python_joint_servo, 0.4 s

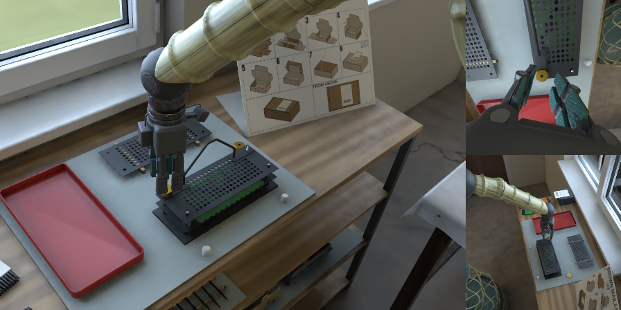R joints 147 -12 1 105 15 -43 122, 728 -122 124, 0 0 -100, -81 59 0, 36. Torso joints 525. Base. Camera 283 406 798, 37 -65 -66, -82 -57 9
arm.servo_j([2.573, -0.213, 0.013, 1.826, 0.259, -0.751, 2.137])
arm.gripper.move(0.036)
torso.move(0.525)
base.move(0.000, 0.000, 0.000)

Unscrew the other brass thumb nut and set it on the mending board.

arm.servo_j([2.548, -0.212, 0.011, 1.829, 0.263, -0.723, 2.128])
